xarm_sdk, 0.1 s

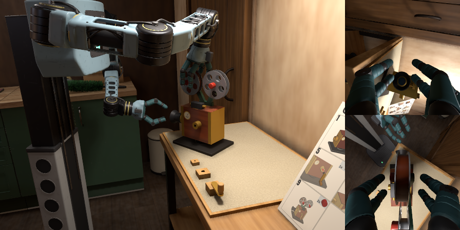R 439 51 250, -19 18 -97, 64 77 1, 70, tips 19 -43 131, 19 43 131, -19 43 131, -19 -42 131. L 301 172 92, 97 15 -20, 17 19 97, 37, tips 19 27 131, 19 -27 131, -19 -26 131, -19 27 131. Base. Camera 446 -983 456, -9 95 -31, 100 8 -5
right.set_servo_cartesian([439.2, 51.1, 250.0, 179.1, -15.0, 140.4])
right.set_gripper_position(536)
right.move_thumb(18.8, -43.3, 131.3)
right.move_index(18.6, 43.3, 130.9)
right.move_middle(-18.6, 42.5, 131.0)
right.move_ring(-18.6, -42.3, 130.7)
left.set_servo_cartesian([301.3, 172.4, 92.4, 101.6, 9.2, 100.8])
left.set_gripper_position(283)
left.move_thumb(18.6, 26.5, 131.4)
left.move_index(18.6, -26.8, 131.0)
left.move_middle(-18.6, -26.2, 130.6)
left.move_ring(-18.6, 26.9, 131.4)
base.move(0.0, 0.0, 0.0)

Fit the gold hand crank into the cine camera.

right.set_servo_cartesian([439.9, 50.1, 254.4, 179.1, -15.0, 140.4])
right.set_gripper_position(533)
right.move_thumb(18.8, -43.2, 131.4)
right.move_index(18.6, 42.9, 130.9)
right.move_middle(-18.6, 43.1, 130.2)
right.move_ring(-18.6, -41.9, 130.6)
left.set_servo_cartesian([300.1, 172.8, 92.9, 101.7, 9.2, 100.8])
left.move_thumb(18.6, 26.4, 131.4)
left.move_index(18.6, -27.1, 131.0)
left.move_middle(-18.6, -26.3, 130.5)
left.move_ring(-18.6, 27.2, 131.4)
base.move(0.0, 0.1, 0.0)
